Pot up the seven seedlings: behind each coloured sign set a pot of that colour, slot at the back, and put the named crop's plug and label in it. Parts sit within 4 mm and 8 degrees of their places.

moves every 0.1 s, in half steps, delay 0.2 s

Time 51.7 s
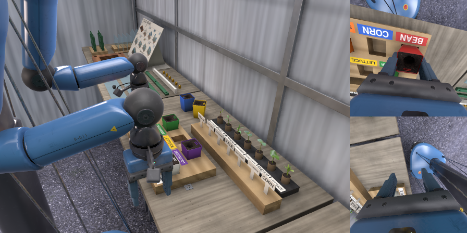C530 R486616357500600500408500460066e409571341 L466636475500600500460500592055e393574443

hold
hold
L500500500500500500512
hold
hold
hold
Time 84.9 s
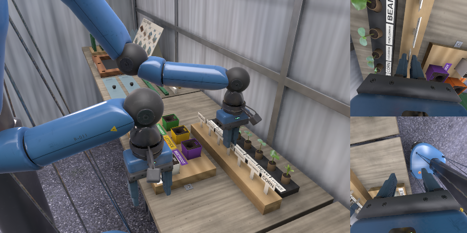C530 R486616357500600500408500460066e409571341 L545631427500600500408500460013e467561442

hold
hold
L500500500500500500496
hold
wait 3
L500500500500500500497
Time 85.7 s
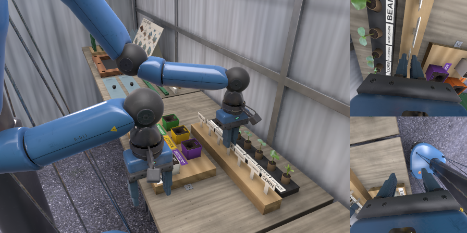C530 R486616357500600500408500460066e409571341 L545631427500600500408500460009e467561443

hold
L500498500500500500497
hold
hold
L500488500
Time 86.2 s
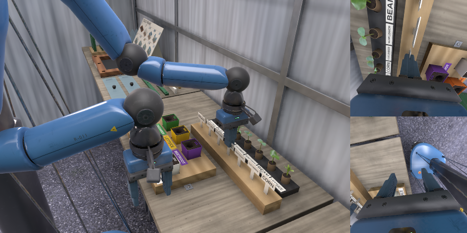C530 R486616357500600500408500460066e409571341 L545631427500600500408500460001e467561443

L500466500
L500464500
L500482500
L498496500
hold
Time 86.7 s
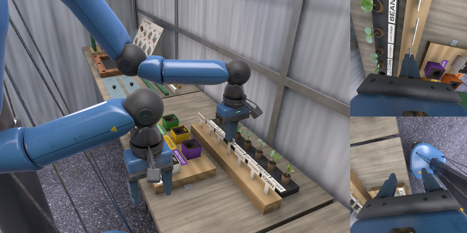C530 R486616357500600500408500460066e409571341 L545625427500600500408500460001e467562443

hold
L489496495
L472492490
L445486483
L422480477
L407476469
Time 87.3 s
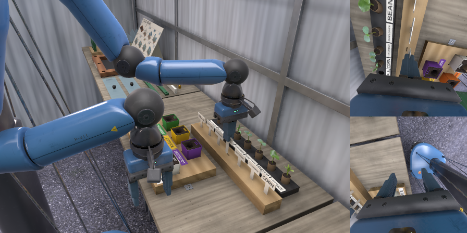C530 R486616357500600500408500460066e409571341 L541624425500600500408501460001e460565443

L400474466
L398474466
L398474466
L405480469
L417488473
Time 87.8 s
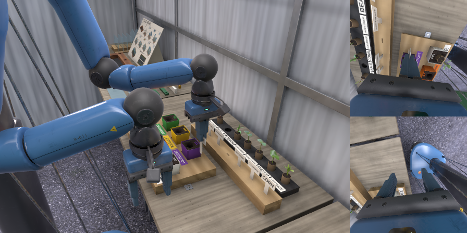C530 R486616357500600500408500460066e409571341 L515617416501600500408501460001e439574444

L445502481
L472514490498500502500
L490512497
hold
hold
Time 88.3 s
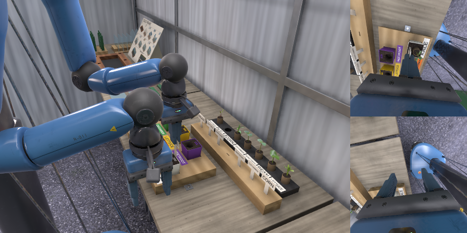C530 R486616357500600500408500460066e409571341 L499616411500600500408500460001e430576446

hold
hold
hold
L500504498
L502508498
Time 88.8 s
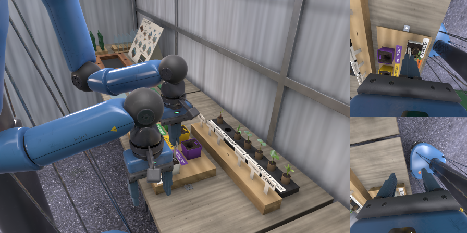C530 R486616357500600500408500460066e409571341 L499617411500600500408500460001e430576446

L500510500
L500510500
L500500500
hold
L500500500
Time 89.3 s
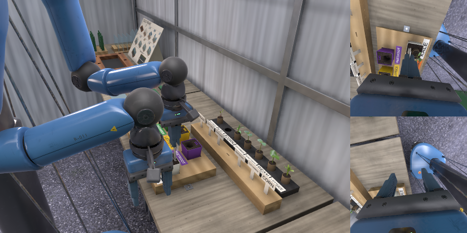C530 R486616357500600500408500460066e409571341 L499618410500600500408500460001e430576446

hold
hold
hold
hold
L498498500
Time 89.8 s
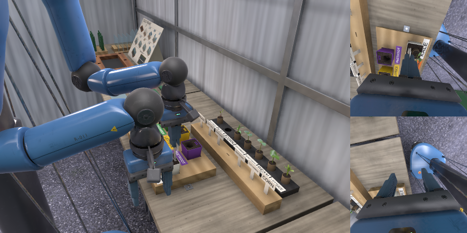C530 R486616357500600500408500460066e409571341 L499618410500600500408500460001e430576446

L498500500
L498502500
hold
L498502500
hold
L498506500
L500508500
L500500500
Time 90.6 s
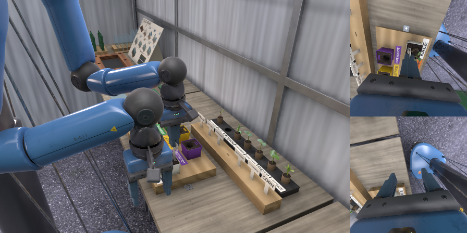C530 R486616357500600500408500460066e409571341 L499618410500600500408500460001e429576446

hold
hold
hold
hold
hold
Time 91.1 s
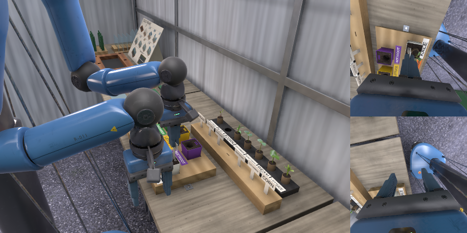C530 R486616357500600500408500460066e409571341 L499618410500600500408500460001e429576446

hold
L502500502
L504500501
hold
L502502500
hold
L500502500
L500504500
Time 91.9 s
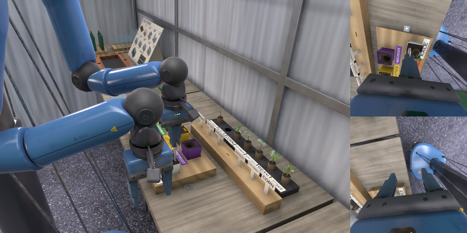C530 R486616357500600500408500460066e409571341 L500618411500600500408500460001e430576446

L498506500
L498508500
L500508500
L500508500
L500510500
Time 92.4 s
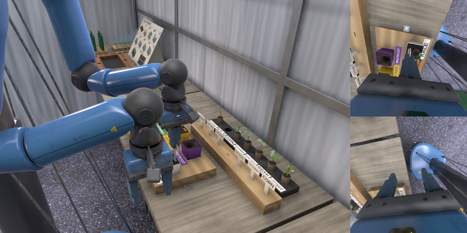C530 R486616357500600500408500460066e409571341 L499620411500600500408500460001e429576446

L500510500
L500508500
hold
L500502500
hold
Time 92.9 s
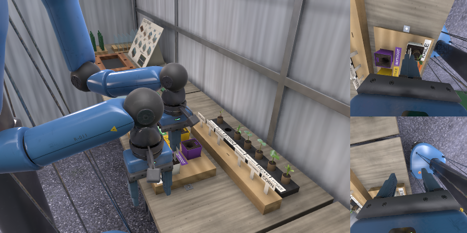C530 R486616357500600500408500460066e409571341 L499622411500600500408500460001e429576447

hold
L498498500500500500510
L498498500500500500508
L500500500
hold
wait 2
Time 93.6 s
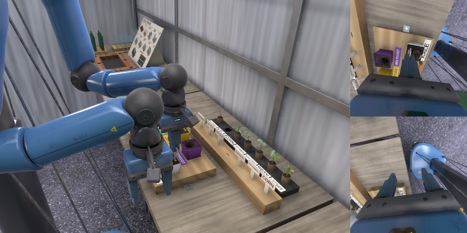C530 R486616357500600500408500460066e409571341 L499622411500600500408500460008e429576447

L500496500
L500484500
L503472504
L512466516
L523470537
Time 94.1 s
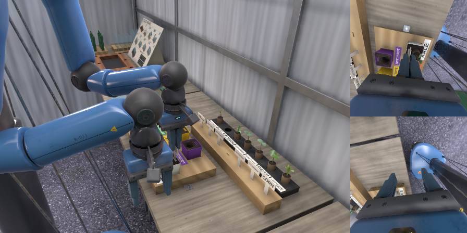C530 R486616357500600500408500460066e409571341 L500619411500600500408500460007e429576446

L539488563
L552506582
L559514589
L561516590
L559516591502500500500
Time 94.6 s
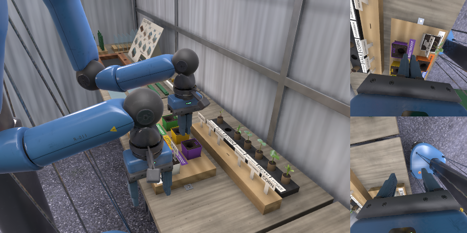C530 R486616357500600500408500460066e409571341 L511617429500600499408500460007e435575448

L559516591
L559516591
L559516593
L559516593
L559518591
